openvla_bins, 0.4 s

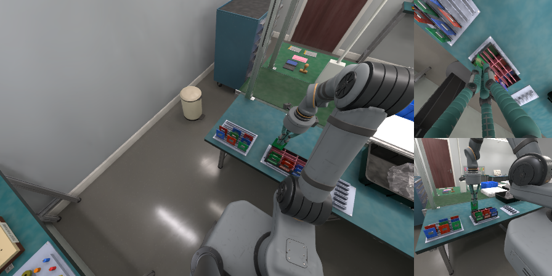R 369 16 766, -1 53 85, 56 -70 45, 5. Base. Camera 1584, 0 -54 -84

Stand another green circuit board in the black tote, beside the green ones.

136 143 140 129 128 128 0 128 128 128
